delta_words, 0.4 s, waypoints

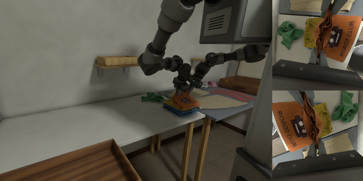R 404 325 1040, -29 91 30, -45 -41 80, 8. L 306 325 986, -1 89 45, 44 41 -80, 8. Base. Camera 1234, 0 29 96, 100 0 0

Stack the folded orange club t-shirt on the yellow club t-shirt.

R left 15 down 38 away 27 tipnear 7 ccw 1 tipright 2 close 3 L left 14 down 39 away 26 tipnear 7 ccw 1 tipright 2 close 3
